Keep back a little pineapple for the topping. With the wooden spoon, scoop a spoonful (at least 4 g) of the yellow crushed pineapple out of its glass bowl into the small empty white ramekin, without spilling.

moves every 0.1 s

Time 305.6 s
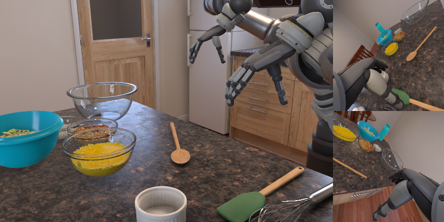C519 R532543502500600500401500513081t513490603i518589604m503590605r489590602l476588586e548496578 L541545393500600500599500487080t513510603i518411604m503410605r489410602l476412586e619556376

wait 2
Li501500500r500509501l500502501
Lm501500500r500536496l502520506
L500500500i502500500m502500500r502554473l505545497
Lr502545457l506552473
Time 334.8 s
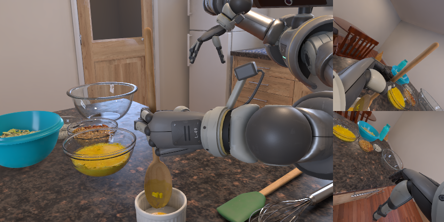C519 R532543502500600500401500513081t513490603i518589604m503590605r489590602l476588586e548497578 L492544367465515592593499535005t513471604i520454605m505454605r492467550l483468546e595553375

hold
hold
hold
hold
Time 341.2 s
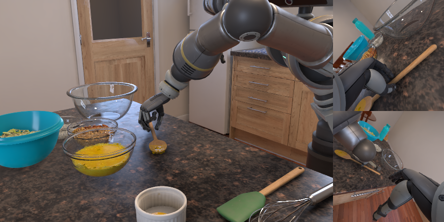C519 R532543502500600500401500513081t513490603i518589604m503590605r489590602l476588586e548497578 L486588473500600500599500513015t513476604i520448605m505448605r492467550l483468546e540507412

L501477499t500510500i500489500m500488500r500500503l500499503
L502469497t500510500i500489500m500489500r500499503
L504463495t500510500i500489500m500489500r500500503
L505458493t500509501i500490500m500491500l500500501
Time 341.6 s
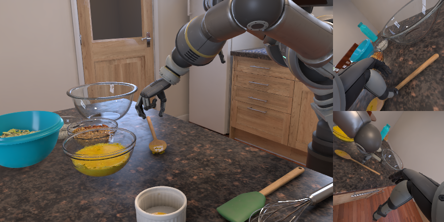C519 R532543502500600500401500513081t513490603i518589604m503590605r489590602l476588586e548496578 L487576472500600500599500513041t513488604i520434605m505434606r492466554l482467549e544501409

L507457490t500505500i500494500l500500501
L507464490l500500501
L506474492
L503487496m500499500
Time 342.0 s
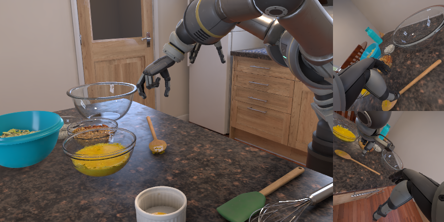C519 R532543502500600500401500513081t513490603i518589604m503590605r489590602l476588586e548496578 L490560468500600500599500513052t513493604i520428605m505429606r492467555l482467550e552495404

hold
hold
hold
hold
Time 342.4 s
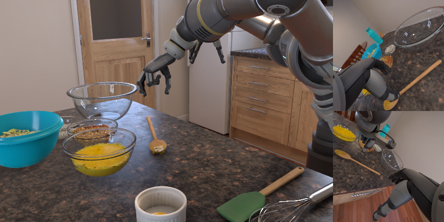C519 R532543502500600500401500513081t513490603i518589604m503590605r489590602l476588586e548497578 L490559467500600500599500513052t513493604i520428605m505428605r492467555l482467550e553495403

hold
hold
hold
hold
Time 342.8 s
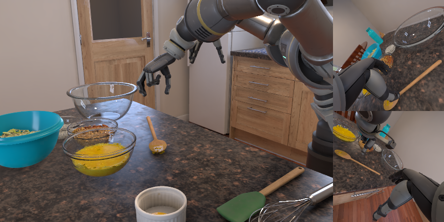C519 R532543502500600500401500513081t513490603i518589604m503590605r489590602l476588586e548497578 L490559467500600500599500513052t513493604i520428605m505428605r492467555l482467550e553495403

hold
hold
hold
hold
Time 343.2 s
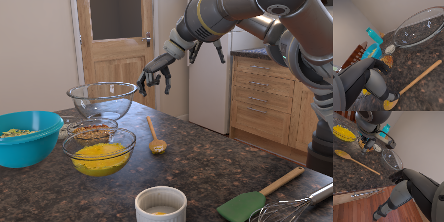C519 R532543502500600500401500513081t513490603i518589604m503590605r489590602l476588586e548496578 L490559467500600500599500513052t513493604i520428605m505428605r492467555l482467550e553495403

hold
hold
hold
hold
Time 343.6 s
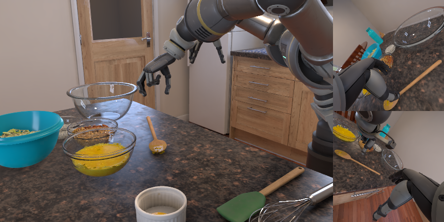C519 R532543502500600500401500513081t513490603i518589604m503590605r489590602l476588586e548496578 L490559467500600500599500513052t513493604i520428605m505428605r492467555l482467550e553495403

done
